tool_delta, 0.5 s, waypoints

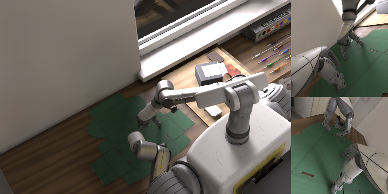R -119 1590 1176, -1 100 1, -89 0 -45, 75, tips 9 -11 133, 16 114 133, 6 47 81, -10 43 71. L -158 1548 1051, -7 98 17, 39 18 -90, 16, tips 16 -28 122, 18 -74 124, 7 -47 80, -11 -43 72. Base. Camera 2383, -6 75 66, 100 8 0

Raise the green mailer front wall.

R503497518500502498485t503521504i503483504m500500500r500500500 L494547494499501508499t500500500i499500500m499500500r499500500 B500500500
